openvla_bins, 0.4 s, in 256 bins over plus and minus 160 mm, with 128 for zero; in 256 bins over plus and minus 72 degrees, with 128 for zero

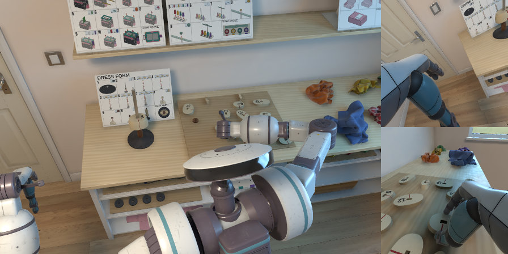R 277 31 1773, -1 23 97, 99 -11 4, 30, tips 22 22 153, 22 90 155, 9 56 78. L -592 249 1191, -1 68 73, 38 68 -63, 119, tips 22 14 152, 30 -130 154, 6 -130 154. Base. Camera 2150, 1 -68 -73

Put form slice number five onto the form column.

129 125 125 128 128 128 33 128 128 128 128 128 128 128 128 128 128 128 128 128 128 128 255 128 128 128 128 128 128 128 128 128 128 128 128
